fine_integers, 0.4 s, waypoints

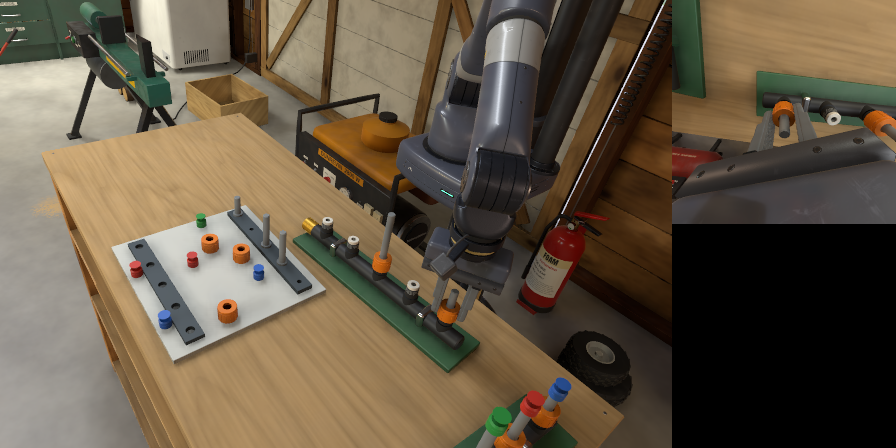R 462 339 76, 0 0 -100, 48 -88 0, 29. Base. Camera 928 588 577, -53 -60 -60, -79 60 10
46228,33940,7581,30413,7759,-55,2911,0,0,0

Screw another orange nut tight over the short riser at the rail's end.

46241,33939,7500,31357,1396,-74,0,1,5,0
